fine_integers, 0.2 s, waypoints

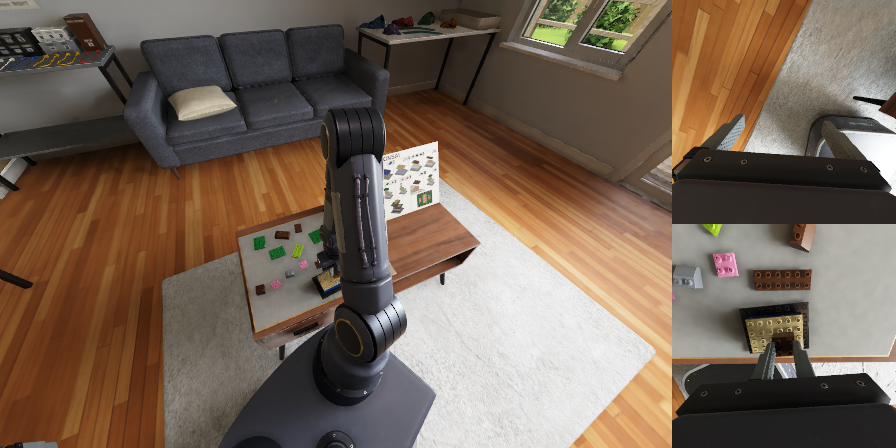R 280 -346 518, 0 -1 -100, -35 -94 1, 24. L 421 437 597, 0 0 -100, 0 -100 0, 110. Base. Head -49 50. Camera 23 -57 1244, 42 -48 -77, -75 -66 0
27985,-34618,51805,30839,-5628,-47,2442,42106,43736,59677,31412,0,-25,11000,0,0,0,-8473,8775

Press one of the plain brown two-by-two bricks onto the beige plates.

28902,-33542,50605,30847,-5732,-36,0,42083,43705,59712,31408,1,-11,11000,27,54,2,-8467,8775
